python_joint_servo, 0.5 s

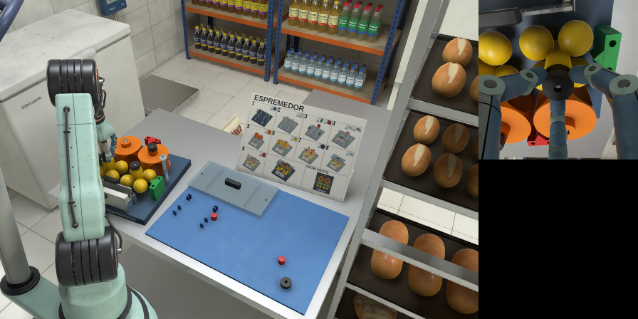R joints -45 27 95 -9 50 -10, 350 368 148, 0 0 -100, 48 87 0, 28, tips 0 -22 146, 20 10 146, -19 10 146. Torso joints 221. Base. Camera -308 -531 1022, 65 37 -66, 50 -87 1
arm.servo_j([-0.793, 0.476, 1.666, -0.164, 0.881, -0.175])
arm.gripper.move(0.028)
arm.move_thumb(0.000, -0.022, 0.146)
arm.move_index(0.020, 0.010, 0.146)
arm.move_middle(-0.019, 0.010, 0.146)
torso.move(0.221)
base.move(0.000, 0.000, 0.000)

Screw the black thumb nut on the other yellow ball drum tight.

arm.servo_j([-0.791, 0.477, 1.664, -0.164, 0.884, 0.919])
arm.gripper.move(0.013)
arm.move_thumb(0.000, -0.016, 0.144)
arm.move_index(0.010, 0.010, 0.143)
arm.move_middle(-0.011, 0.004, 0.142)
